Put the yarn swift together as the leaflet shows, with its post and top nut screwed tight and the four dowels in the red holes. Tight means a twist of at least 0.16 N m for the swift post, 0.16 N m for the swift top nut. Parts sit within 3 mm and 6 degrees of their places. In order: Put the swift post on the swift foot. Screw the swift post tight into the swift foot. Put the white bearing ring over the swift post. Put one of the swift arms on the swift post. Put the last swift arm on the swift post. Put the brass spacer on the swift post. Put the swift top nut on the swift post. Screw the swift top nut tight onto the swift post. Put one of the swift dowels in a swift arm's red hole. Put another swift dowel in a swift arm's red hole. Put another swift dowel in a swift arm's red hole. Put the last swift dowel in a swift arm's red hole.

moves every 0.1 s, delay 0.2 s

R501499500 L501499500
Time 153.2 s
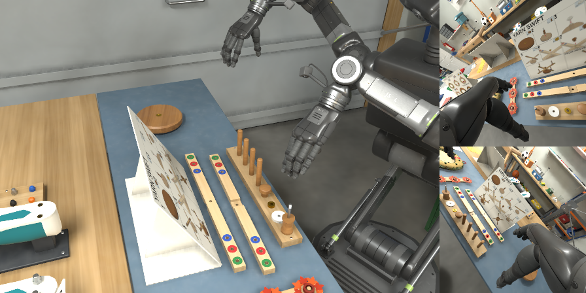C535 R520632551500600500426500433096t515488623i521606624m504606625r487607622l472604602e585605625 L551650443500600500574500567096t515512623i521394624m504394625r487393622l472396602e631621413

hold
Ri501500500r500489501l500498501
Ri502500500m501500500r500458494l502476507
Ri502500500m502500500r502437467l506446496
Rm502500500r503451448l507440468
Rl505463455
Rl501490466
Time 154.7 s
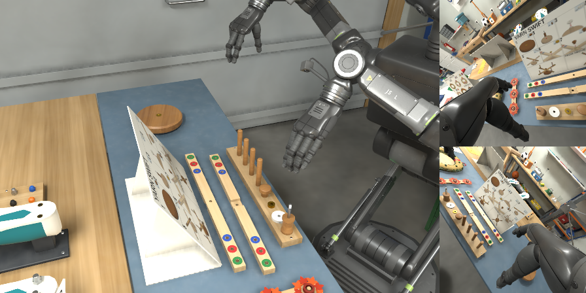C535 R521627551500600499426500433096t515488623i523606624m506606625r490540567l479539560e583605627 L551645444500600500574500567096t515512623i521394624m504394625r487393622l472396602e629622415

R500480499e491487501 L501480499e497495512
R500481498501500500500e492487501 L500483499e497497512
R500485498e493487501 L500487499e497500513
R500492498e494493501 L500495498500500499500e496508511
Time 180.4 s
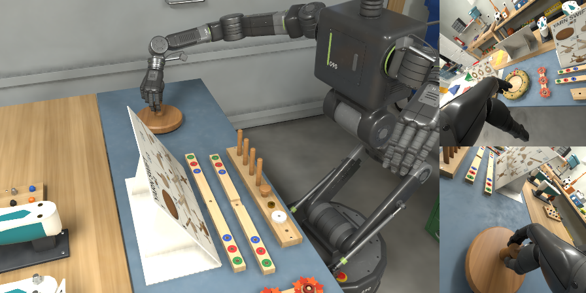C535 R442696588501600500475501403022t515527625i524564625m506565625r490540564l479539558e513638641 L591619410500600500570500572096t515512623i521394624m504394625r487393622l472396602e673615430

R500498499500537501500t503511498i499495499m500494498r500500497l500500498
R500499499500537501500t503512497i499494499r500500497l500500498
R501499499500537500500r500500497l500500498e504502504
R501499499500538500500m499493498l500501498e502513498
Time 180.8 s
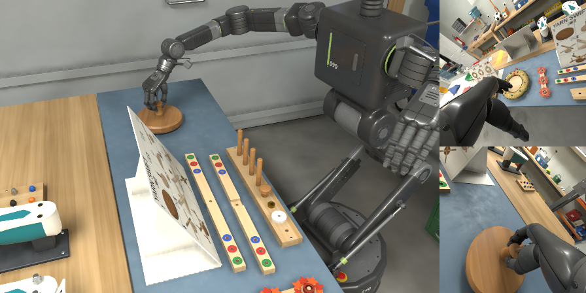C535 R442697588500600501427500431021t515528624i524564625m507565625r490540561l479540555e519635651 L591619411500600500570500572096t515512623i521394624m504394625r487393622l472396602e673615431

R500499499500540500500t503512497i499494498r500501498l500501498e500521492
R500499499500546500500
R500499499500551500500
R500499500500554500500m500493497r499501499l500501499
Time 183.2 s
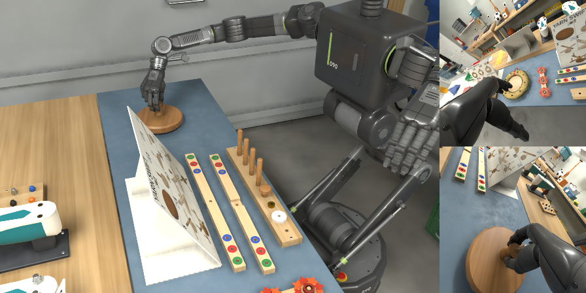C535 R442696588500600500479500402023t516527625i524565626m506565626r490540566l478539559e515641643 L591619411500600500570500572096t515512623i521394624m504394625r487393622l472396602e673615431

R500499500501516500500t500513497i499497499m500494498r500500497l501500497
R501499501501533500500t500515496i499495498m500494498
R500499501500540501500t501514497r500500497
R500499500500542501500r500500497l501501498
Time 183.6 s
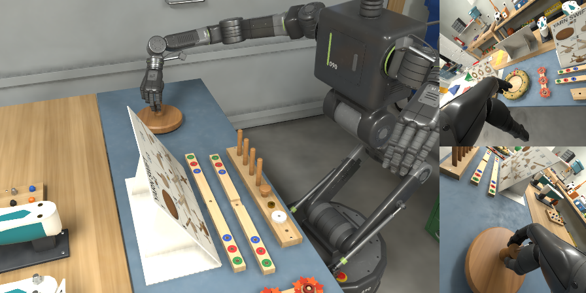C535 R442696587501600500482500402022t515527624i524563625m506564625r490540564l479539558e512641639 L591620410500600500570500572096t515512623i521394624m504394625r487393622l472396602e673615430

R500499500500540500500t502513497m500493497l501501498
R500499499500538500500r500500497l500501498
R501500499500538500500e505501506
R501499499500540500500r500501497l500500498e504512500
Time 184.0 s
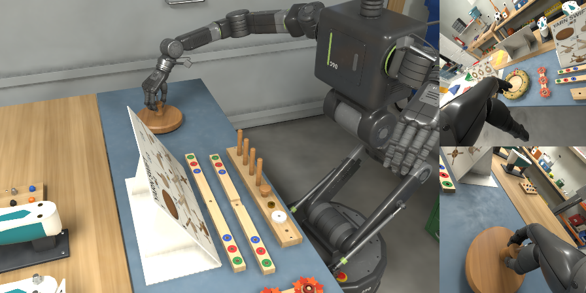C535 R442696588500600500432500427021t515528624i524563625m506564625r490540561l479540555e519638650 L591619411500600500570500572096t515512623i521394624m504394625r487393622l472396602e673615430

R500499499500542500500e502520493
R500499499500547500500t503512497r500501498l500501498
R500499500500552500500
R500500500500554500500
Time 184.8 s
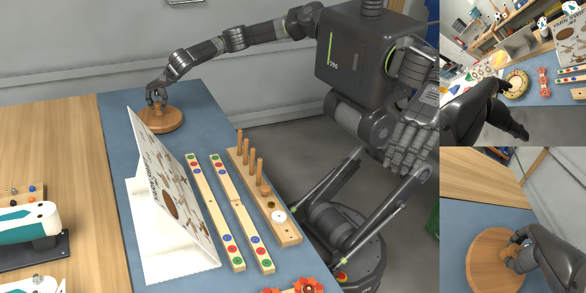C535 R441696587499600499413500549021t515528624i524563625m506565625r490542556l478542551e516649639 L591619411500600500570500572096t515512623i521394624m504394625r487393622l472396602e673615431

hold
R501499500500502499500
hold
hold
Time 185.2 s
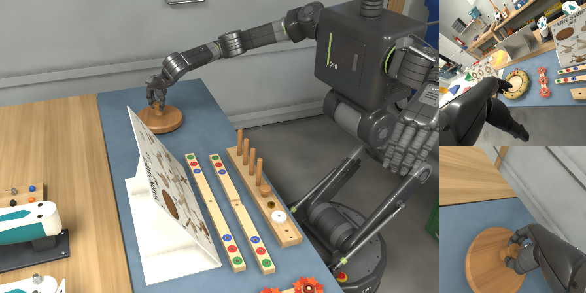C535 R441696588499600500429499570021t515528624i524564625m506565625r490543556l478542551e512651630 L591619410500600500570500572096t515512623i521394624m504394625r487393622l472396602e673615430

R501499500500487500500t502507498i500497499m500496498
R501499500500473500500t500501500i500499500m500499500
R501499501500460500500t499499500i500501500m500501500e513486537
R501499500500451499500t499498500i500501500m500502500
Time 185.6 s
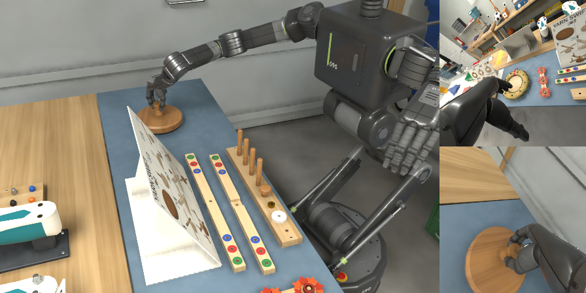C535 R441696588500600500421500562021t517528624i524564625m506565625r490543556l478542551e513651631 L591620410500600500570500572096t515512623i521394624m504394625r487393622l472396602e673615430

R502500501500446499500t499498500i500502500m500502500
R501500501499447500500t500497500i500503500m500502500
R501499501499451500500t500497500i500503500m500503500e510481523
R500499501499456500500
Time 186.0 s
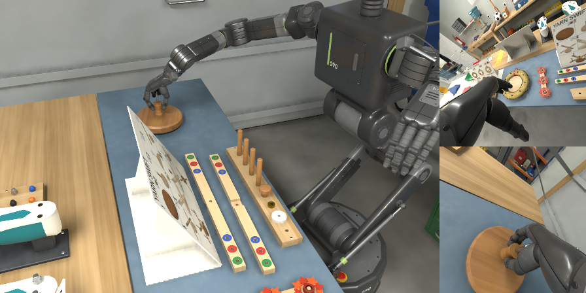C535 R442697587501600501400501497026t516526625i524566625m506568626r490543556l478542551e518645645 L591619410500600500570500572096t515512623i521394624m504394625r487393622l472396602e673615431

R499499501499460500500r500499502l500499501
R499500501499461500500i500501500r500499504l501498503
R499499501499462500500t499500500r500498507l501498506
R500499501499461500500t499506500i500496500m500495500r500499508l501498507
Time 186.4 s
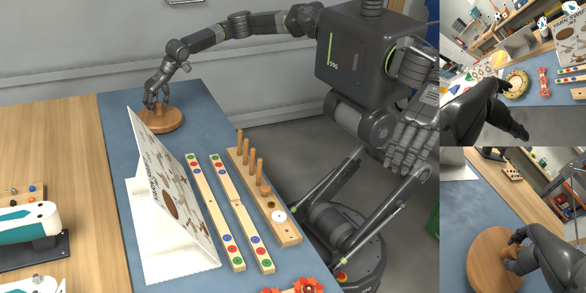C535 R442697587500600501421501439031t516523624i524569625m506570626r490542557l478541552e521639651 L591619411500600500570500572096t515512623i521394624m504394625r487393622l472396602e673615431

R500499501500458500500
R500500500500457500500t500505500i500496500m500494500r500500503
R500499499499460500500t500501500i500495500m500499500
R501499499500470500500
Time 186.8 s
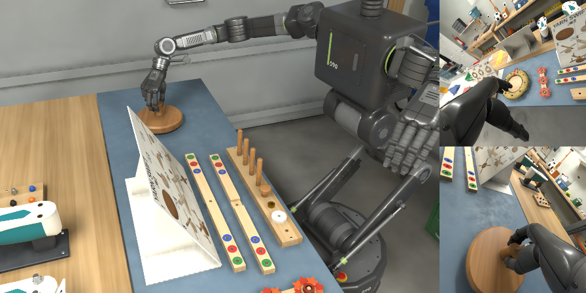C535 R442696588500600500467500406024t515527625i524566625m506567626r490540565l479539559e517642646 L591619411500600500570500572096t515512623i521394624m504394625r487393622l472396602e673615430

R500499500500495500500t500503499i499500500m500498499
R500500501501520500500t500509498i499500500m500496499r500500499
R500500502501536500500t500513497i499497499m500494498r500500497l500500498e519495536
R501499501500542501500t501513497i499494498m500494498l501500497
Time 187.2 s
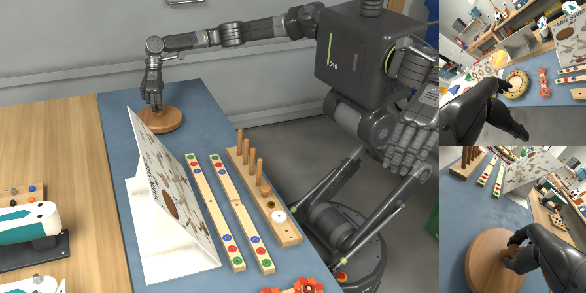C535 R442696588501600499491500400023t516526625i524564626m506565625r490540566l479539559e512643635 L591620410500600500570500572096t515512623i521394624m504394625r487393622l472396602e673615431

R501499500500542501500i499493498r500500497
R501499499500540500500t503512497m499493497r500500497l501501497
R500499499500538500500
R501499500500538500500r500500497l500500498
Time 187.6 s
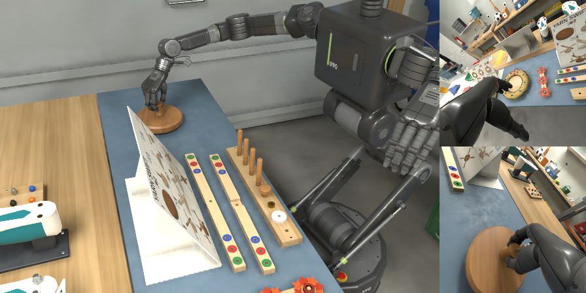C535 R442697588500600500439500421021t514528624i524564625m507565625r490540562l479539556e519641649 L591619411500600500570500572096t515512623i521394624m504394625r487393622l472396602e673615430

R501499500500539500500r500501497l500500498
R500499500500542501500
R500499500501547501500
R500499500501552500500t504511497r500501498l500501498
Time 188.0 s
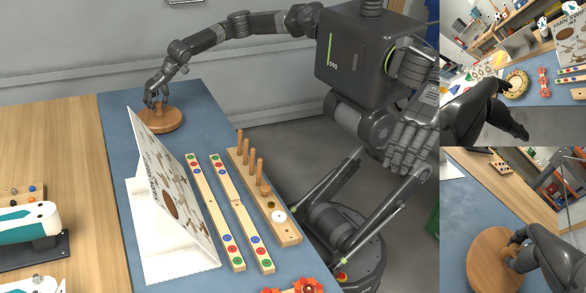C535 R442697587501600499406501465021t514529624i524564625m506565625r490541559l479540553e520639652 L591619411500600500570500572096t515512623i521394624m504394625r487393622l472396602e673615430

R500499500501554500500
R500499500501552500500
R500499501501545500500r500501499l500501499
R501499501501532500500t501508498i499495498m500495498
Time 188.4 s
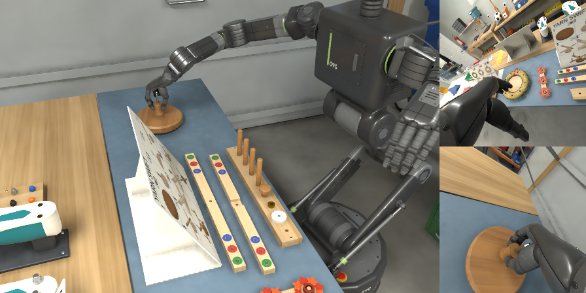C535 R441697588500600499407500536021t515529624i524564626m506565625r490542557l478541551e516645643 L591619411500600500570500572096t515512623i521394624m504394625r487393622l472396602e673615430

R501499500501506500500t500503500i500499500m500499500
R501499500501480499500t500499500i500501500m500501500r500499501l500499501
R501499501501460499500t500499500i500501500m500501500
R501499501500450500500t500498500i500502500m500502500e515483538
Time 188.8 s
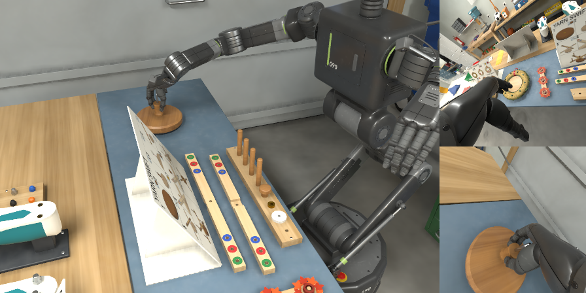C535 R441697587499600499420500561022t515528625i524565626m506566625r490542556l478541551e513649633 L591620410500600500570500572096t515512623i521394624m504394625r487393622l472396602e673615430

R501499500500447500500t500498500i500502500m500502500
R501499500500447500500t500497500i500503500m500504500
R500499500499452500500m500503500e509482520
R499498501499457500500
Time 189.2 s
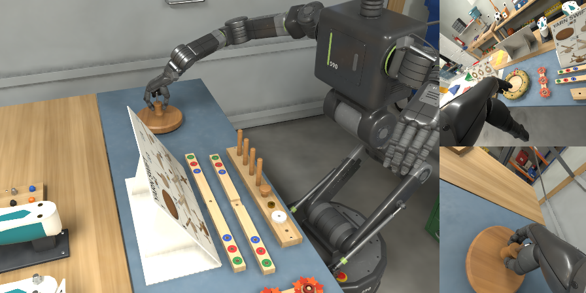C535 R442697587501600501400501495027t516526625i524568626m506569626r490541557l478540552e518644646 L591619411500600500570500572096t515512623i521394624m504394625r487393622l472396602e673615430

R499498502499461501500i500501500m500499500r500499502l501499503
R499499501499462501500m500499500r500499506
R499499501499462500500t499499500
R499499500500460500500t499505500i500494500m501495500r500500506l501500506
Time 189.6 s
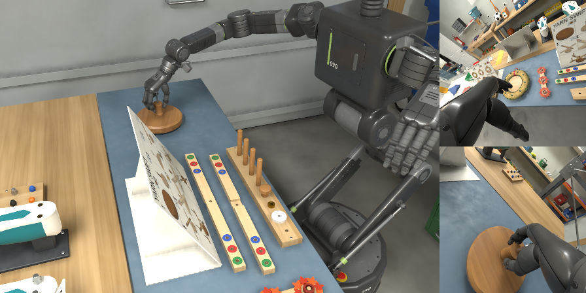C535 R442697587500600500421500439031t516524624i524570626m506570625r490541558l478540553e520638652 L591619411500600500570500572096t515512623i521394624m504394625r487393622l472396602e674615431

R500499500500458500500r500500504
R500499500499457500500t500505500i500493500m500494500
R500500499499460500500t500500499i500493500m500499500l500500501
R501500499500470500500t500503499i499497499m500498499
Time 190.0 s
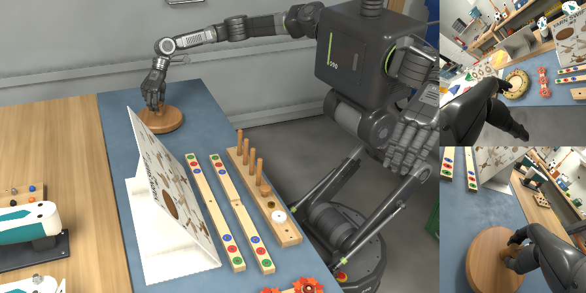C535 R442696588500600500467500406024t515527625i524565626m506566626r490540566l479539559e517641646 L591619411500600500570500572096t515512623i521394624m504394625r487393622l472396602e673615431

R501499500501495500500t500509498i499497498m500497498r500500499l500500498
R500499501501520500500t500515497i499497498m500495498r500500497
R500499501500536501500t500513497m500496499l501500497e517495535
R500499501500542501500t501510498i499497499r500500497
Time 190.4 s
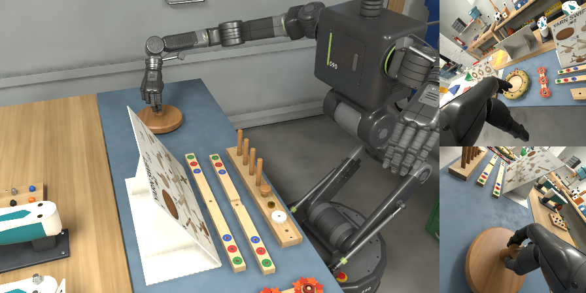C535 R442697587501600500491500400022t515527624i524562625m506565625r490540565l479539559e512643636 L591620410500600500570500572096t515512623i521394624m504394625r487393622l472396602e673615431

R500499500500542500500t501509498r500500497l501500498
R500499500500540500500t501510498i499496499r500500497l500500498
R500499500499538500500t501511497i499495499m499494498r500500497l500500498
R500499500499538500500t502512497i499494499r500500497l500500498
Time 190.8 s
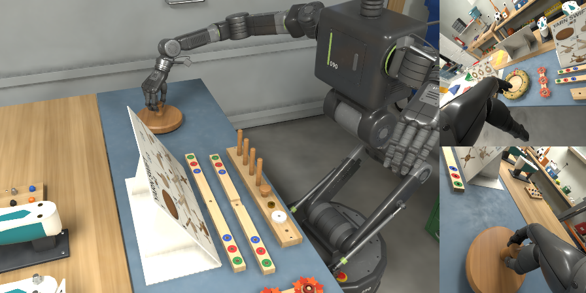C535 R442697587500600500438501421021t515528624i524563625m507565626r491540561l480539556e518640649 L591619411500600500570500572096t515512623i521394624m504394625r487393622l472396602e673615431

R500499500500539500500m500493497l500501498
R500499500500540500500r499501498l500501498
R500499500500545500500i499494498l500501498
R500499501500551500500
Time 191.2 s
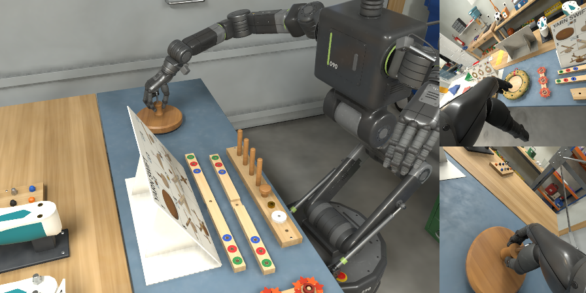C535 R442697587500600500407500464021t514529624i524563626m506565625r491540558l479540553e520638652 L591619411500600500570500572096t515512623i521394624m504394625r487393622l472396602e673615431

R500499501501555500500r500501499l500501499
R500499501501554499500
R501499501501546499500
R501499501501534499500t501509498i499496499m499495498r500501499
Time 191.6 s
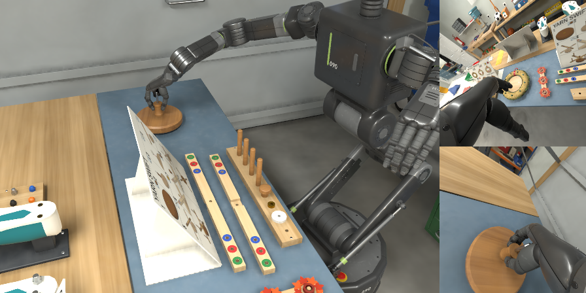C535 R441697587499600499406500534021t515528624i524563626m507565625r490541557l478541551e516644643 L591619410500600500570500572096t515512623i521394624m504394625r487393622l472396602e673615430

R501499501501508500500t500503499i500499499m500498499r500501500
R501499501500482500500t500499500i500501500m500501500r500499500
R502499501500462499500t500499500i500501500m501502500e512487533
R502499501500452499500t499498500i500502500m500502500
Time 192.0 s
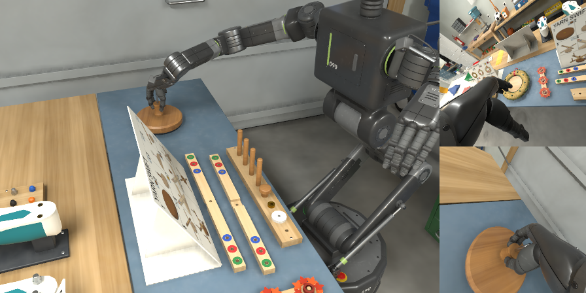C535 R441697587499600500421499561022t515528624i524564625m506566625r490542556l478542551e512648633 L591620410500600500570500572096t515512623i521394624m504394625r487393622l472396602e673615431

R501500500500447500500t499498500i500502500m500502500
R501500500499446500500t500496500i500504500m500504500
R501499500499451500500t500497500m500503500e509482521
R500498500499456500500t500499500i500503500m500501500r500499502l501498502
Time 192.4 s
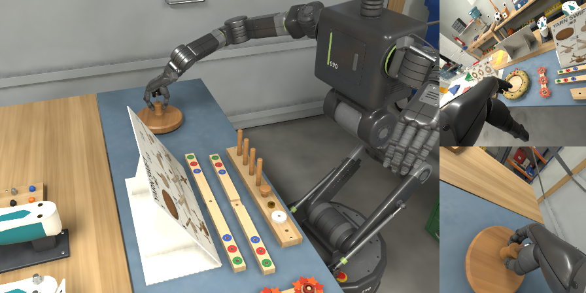C535 R442697588500600501400500498027t515525625i524567626m507568625r490541557l478542551e518643646 L591619411500600500570500572096t515512623i521394624m504394625r487393622l472396602e673615431

R499498500499460500500r500500505l500498505
R499499500499461500500r500500505l500499504
R499499501499462500500r500500503l500499503
R500499500499461500500t500506500i499494500m500495500r500500505l501499504
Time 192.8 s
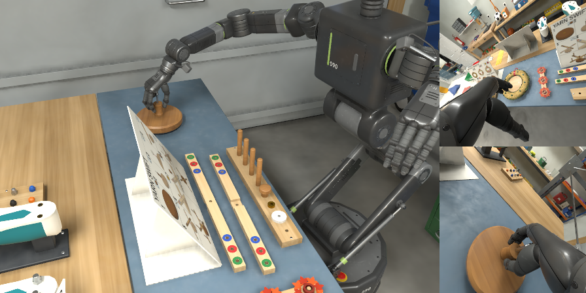C535 R442697588501600501420501440032t515523625i524570626m507570625r490540560l478540555e520638652 L591619411500600500570500572096t515512623i521394624m504394625r487393622l472396602e673615431

R500499500499458500500
R500499500499457500500t500505500i500494500m500495500
R500500499499460500500t500500499i500496500m499500500
R500500499500466500500t500505499i500497499m500498499
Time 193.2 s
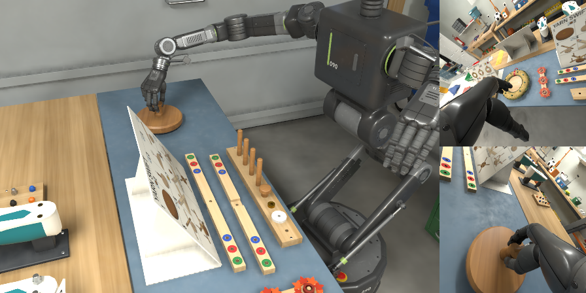C535 R442697588501600500466500406024t515528625i523566626m507567626r490540565l479538559e517640646 L591619411500600500570500572096t515512623i521394624m504394625r487393622l472396602e673615430

R500499499500479501500t500510497i499497498m500496498r500500498l500501498
Rt500515496i499496498m500494498r500500497l501500497
Rm500496498l501500497
R500499500501500500500t499513497r500500497l501500497
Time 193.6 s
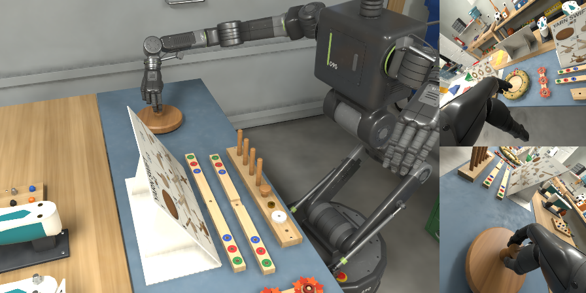C535 R442697588500600499505499400022t516527624i523563625m506565625r490540565l479539558e510642633 L591619410500600500570500572096t515512623i521394624m504394625r487393622l472396602e673615430

Rr500500497
Rm500495499r500500497l500500498
R500499499500507500500r500500497l500500498
R500499499500519500500
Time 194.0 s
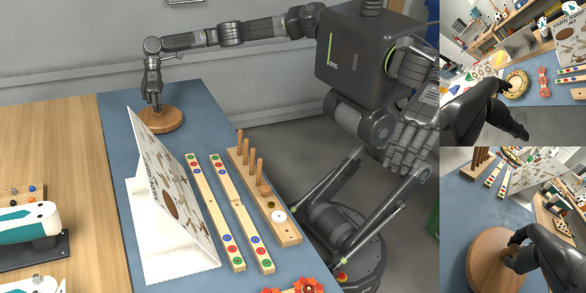C535 R442697588500600500505500400021t516528624i523563625m506565625r490540561l479539555e510642633 L591619411500600500570500572096t515512623i521394624m504394625r487393622l472396602e673615431

R500499500500532500500r500501498l500501498e517496534
R500499500500540501500
R500499500500543501500
R500499500500542501500r499501498l500501499
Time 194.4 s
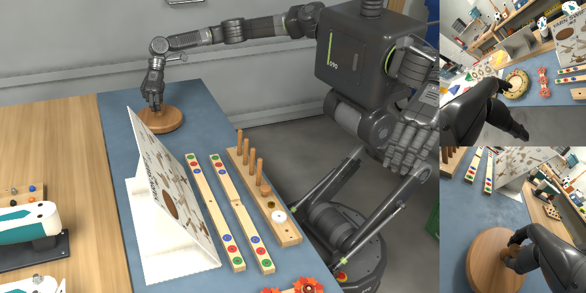C535 R442697588501600500474500404021t515528624i523563625m507565625r491541558l479540552e514642640 L591619411500600500570500572096t515512623i521394624m504394625r487393622l472396602e673615431

R499499500499539500500
R499499500499538500500
R500499500500539499500m499494498r500502499l500501500e505510502
R500499500500541500500e503522495
